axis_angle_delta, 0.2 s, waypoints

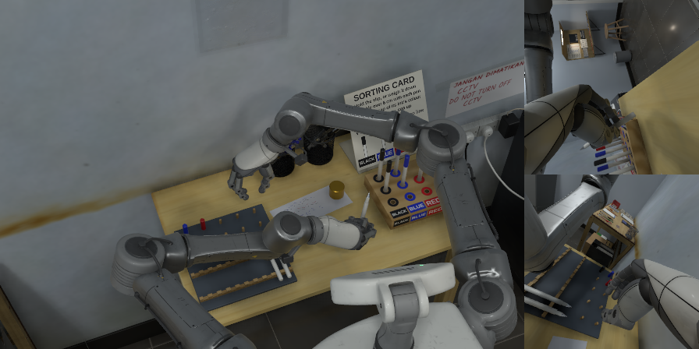R 645 55 141, -1 -1 -100, 13 99 -1, 26, tips 15 29 134, 25 72 135, 7 72 135, -11 44 72. L 484 -156 92, 54 -68 -50, 76 64 -5, 4, tips 17 -42 133, 26 -62 135, 7 -62 135, -11 -39 65. Base. Camera -451 394 1602, 60 -20 -77, -35 -94 -3

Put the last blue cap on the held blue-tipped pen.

right position: 1.4 6.6 -1.3; rotation: 0.35 -0.43 0.83 1.8; gripper: 2.6; thumb: 0.0 0.0 0.0; index: 0.0 0.0 0.0; middle: 0.0 0.0 0.0; ring: 0.0 0.0 0.0
left position: -0.6 -1.4 -1.7; rotation: -0.12 -0.91 -0.41 15.2; gripper: 0.0; thumb: 0.2 -2.6 -1.2; index: -0.4 1.5 -0.6; middle: -0.1 1.3 -0.6; ring: 0.0 0.0 0.0
base: 0.0 0.0 0.0
